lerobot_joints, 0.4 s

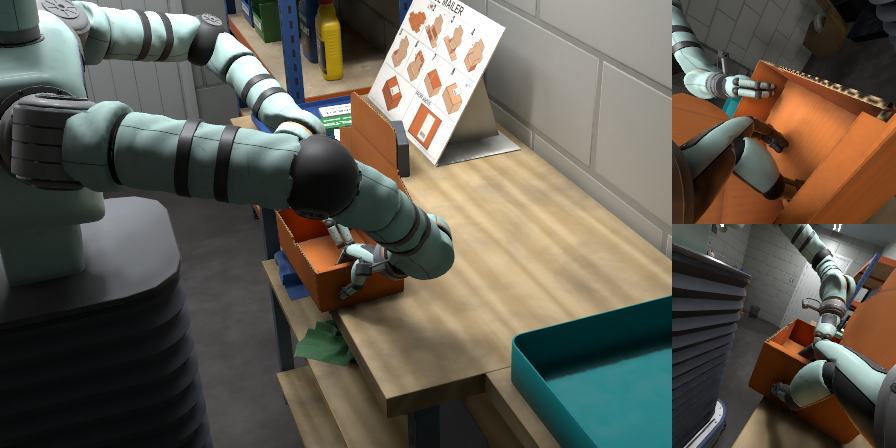R joints 78 44 -113 74 -26 66 67, 396 -118 889, -43 19 -88, -5 97 23, 3, tips 14 33 103, 17 49 105, 3 48 103. L joints 66 43 -88 97 -117 31 151, 441 36 875, 23 -2 -97, -4 100 -3, 48, tips 11 -8 104, 17 -69 105, 4 -70 105. Torso joints 326. Base. Camera 106 -1246 1659, 22 85 -49, 96 -29 -7
{"right_j1.pos": 78.4, "right_j2.pos": 44.0, "right_j3.pos": -113.3, "right_j4.pos": 73.9, "right_j5.pos": -25.7, "right_j6.pos": 65.8, "right_j7.pos": 67.5, "right_grip.pos": 4, "right_thumb_x.pos": 13.6, "right_thumb_y.pos": 33.3, "right_thumb_z.pos": 102.5, "right_index_x.pos": 16.5, "right_index_y.pos": 49.0, "right_index_z.pos": 104.9, "right_middle_x.pos": 2.9, "right_middle_y.pos": 48.5, "right_middle_z.pos": 103.1, "left_j1.pos": 66.2, "left_j2.pos": 43.5, "left_j3.pos": -87.8, "left_j4.pos": 97.1, "left_j5.pos": -117.3, "left_j6.pos": 31.0, "left_j7.pos": 151.4, "left_grip.pos": 60, "left_thumb_x.pos": 10.9, "left_thumb_y.pos": -8.4, "left_thumb_z.pos": 103.9, "left_index_x.pos": 16.7, "left_index_y.pos": -68.9, "left_index_z.pos": 105.1, "left_middle_x.pos": 3.9, "left_middle_y.pos": -69.6, "left_middle_z.pos": 104.7, "t1.pos": 326.3, "forward.pos": 0.0, "left.pos": 0.0, "turn_left.pos": 0.0}

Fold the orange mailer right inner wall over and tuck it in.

{"right_j1.pos": 82.3, "right_j2.pos": 40.4, "right_j3.pos": -118.6, "right_j4.pos": 74.4, "right_j5.pos": -27.7, "right_j6.pos": 59.9, "right_j7.pos": 77.1, "right_grip.pos": 0, "right_thumb_x.pos": 15.1, "right_thumb_y.pos": 50.2, "right_thumb_z.pos": 94.5, "right_index_x.pos": 16.5, "right_index_y.pos": 34.9, "right_index_z.pos": 98.7, "right_middle_x.pos": 3.4, "right_middle_y.pos": 44.8, "right_middle_z.pos": 101.8, "left_j1.pos": 65.9, "left_j2.pos": 42.6, "left_j3.pos": -88.3, "left_j4.pos": 95.4, "left_j5.pos": -116.0, "left_j6.pos": 30.5, "left_j7.pos": 150.0, "left_grip.pos": 59, "left_thumb_x.pos": 13.1, "left_thumb_y.pos": -9.9, "left_thumb_z.pos": 104.9, "left_index_x.pos": 17.5, "left_index_y.pos": -69.6, "left_index_z.pos": 105.6, "left_middle_x.pos": 3.9, "left_middle_y.pos": -69.8, "left_middle_z.pos": 104.7, "t1.pos": 325.2, "forward.pos": 0.1, "left.pos": 0.0, "turn_left.pos": 0.0}
